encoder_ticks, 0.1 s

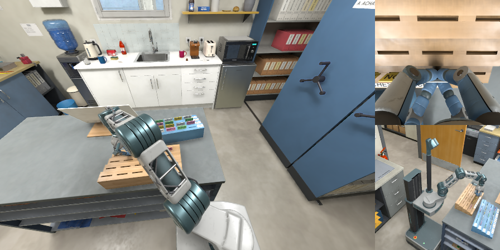R joints -63 20 34 82 0 63 -5, 468 453 78, 0 0 -100, 68 73 0, 6, tips 0 -12 158, 12 0 159, 0 13 159, -14 0 158. Torso joints 588. Base. Camera 21 156 703, 71 -6 -70, -9 -100 0
1333,2280,2440,2982,2048,2768,1994,6,0,-12,158,12,0,159,0,13,159,-14,0,158,588,0,0,2048

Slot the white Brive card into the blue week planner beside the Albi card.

1335,2278,2428,2977,2048,2784,1994,0,0,-7,155,4,0,154,0,6,154,-9,0,154,588,0,0,2048
